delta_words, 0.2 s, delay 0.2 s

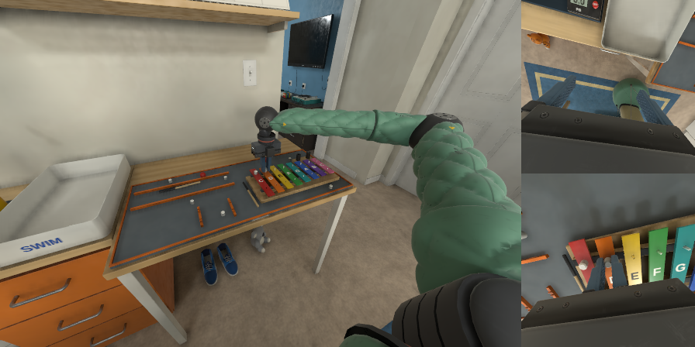R 23 397 625, 0 100 0, 91 0 41, 13. L -657 154 203, 0 100 0, 92 0 40, 110. Base. Head -24 34. Camera 1225, 0 56 83, 100 0 0

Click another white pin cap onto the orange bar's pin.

R down 9 near 1 close 13 L right 0 tipaway 0 B500500500
